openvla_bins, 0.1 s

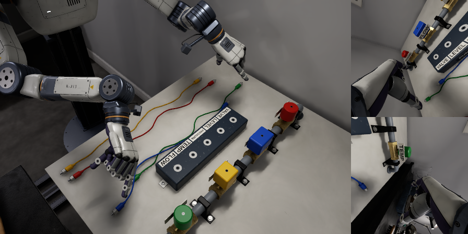R -165 153 679, -52 85 7, 76 50 -42, 72, tips 15 -12 123, 15 106 124, 6 44 75, -10 40 66, -22 39 60. L 196 -163 944, 29 37 88, -71 -54 46, 72, tips 15 12 123, 15 -106 124, 6 -44 75, -10 -40 66, -22 -39 60. Base. Camera 807, 0 -64 -76

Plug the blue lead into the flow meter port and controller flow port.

128 133 134 128 128 128 168 128 135 130 128 121 129 128 128 128 128 128 128 128 128 128 128 133 135 128 128 128 169 128 121 130 128 135 129 128 128 128 128 128 128 128 128 128 128 128 128
